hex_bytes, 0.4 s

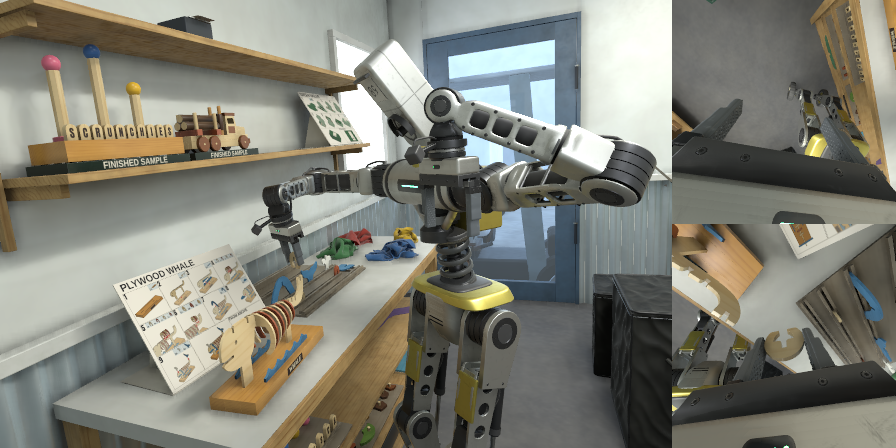R -158 338 1334, 16 98 14, -63 -1 77, 51. L 193 162 797, 0 100 0, -42 0 91, 110. Base. Camera 553, -2 18 98, 100 9 0

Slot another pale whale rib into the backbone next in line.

AE94EE6BA7397FD47DA19800800800800800800000800800800
